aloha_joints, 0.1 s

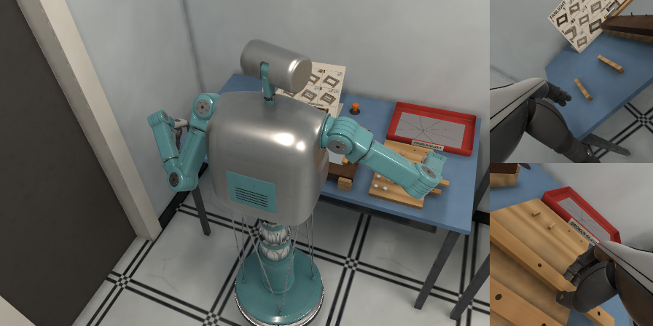R joints 7 61 -24 72 74 -28 -7, 424 -524 46, 1 5 -100, 100 -5 0, 19, tips 15 28 124, 22 61 125, 4 62 125. L joints -33 9 71 130 66 -89 -38, 151 490 196, 0 0 -100, -100 0 0, 96, tips 15 12 123, 21 -106 124, 4 -106 125. Torso joints 426. Base. Camera -910 -423 1401, 60 35 -72, 41 -91 -9
[-0.572, 0.151, 1.235, 2.270, 1.159, -1.552, -0.665, 1.00, 0.015, 0.012, 0.123, 0.021, -0.106, 0.124, 0.004, -0.106, 0.125, 0.114, 1.057, -0.414, 1.259, 1.286, -0.484, -0.129, 0.19, 0.015, 0.028, 0.124, 0.022, 0.061, 0.125, 0.004, 0.062, 0.125, 0.426, 0.000, 0.000, 0.000]

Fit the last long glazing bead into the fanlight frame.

[-0.572, 0.151, 1.236, 2.270, 1.160, -1.552, -0.666, 1.00, 0.015, 0.012, 0.123, 0.021, -0.106, 0.124, 0.004, -0.106, 0.125, 0.075, 1.139, -0.382, 1.358, 1.293, -0.518, -0.047, 0.04, 0.017, 0.047, 0.119, 0.021, 0.048, 0.121, 0.004, 0.056, 0.123, 0.426, 0.000, 0.000, 0.000]
